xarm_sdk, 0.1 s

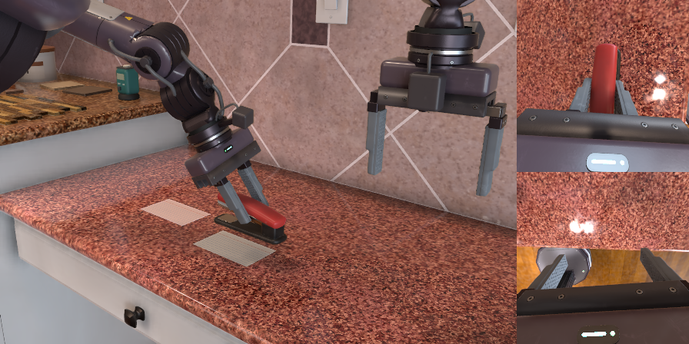R 466 -431 237, 0 0 -100, 0 -100 0, 110. L 560 -133 93, 20 -44 -88, -94 16 -29, 33. Camera -119 -594 429, 79 52 -32, 55 -83 1
right.set_servo_cartesian([466.0, -431.0, 237.3, -179.9, 0.1, 0.0])
right.set_gripper_position(850)
left.set_servo_cartesian([559.9, -133.3, 93.2, -161.6, -22.3, -106.7])
left.set_gripper_position(255)

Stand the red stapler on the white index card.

right.set_servo_cartesian([465.3, -431.0, 237.4, -180.0, 0.1, -0.1])
left.set_servo_cartesian([578.4, -96.6, 83.9, -161.6, -22.2, -106.7])
left.set_gripper_position(178)
